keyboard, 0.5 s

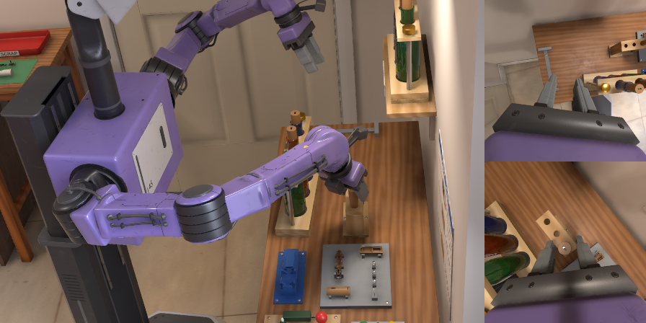R 99 1167 1407, 27 89 36, 81 0 -59, 41. L 47 1036 1766, 38 91 -18, -43 0 -90, 34. Base. Camera 1288, -8 60 80, 99 13 0

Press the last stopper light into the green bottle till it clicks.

R> x40
